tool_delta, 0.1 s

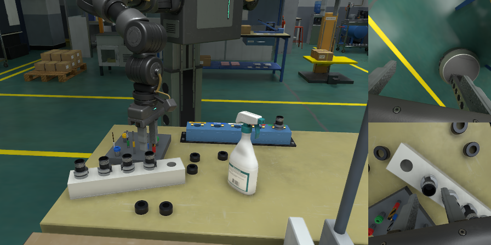R -98 373 719, 0 100 0, -43 0 -90, 40. L 690 62 1465, 0 100 0, -79 0 -61, 110. Base. Camera 503, 0 39 92, 100 0 0

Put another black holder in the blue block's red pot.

R501500502500500500500 L500500500500500500500 B500500500
